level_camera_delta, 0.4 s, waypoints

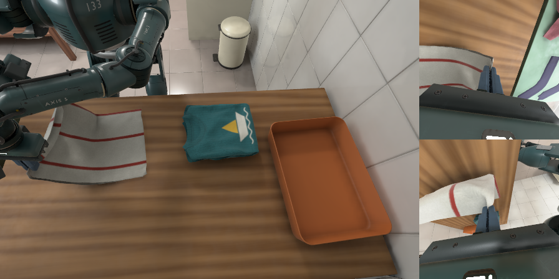R -444 500 364, 59 80 4, -7 0 100, 2. L -432 499 150, -23 96 -16, -97 -24 -3, 3. Base. Camera 665, 3 91 41, 100 -3 0

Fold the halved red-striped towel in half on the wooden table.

R509496502500500500498 L509497502501500500497
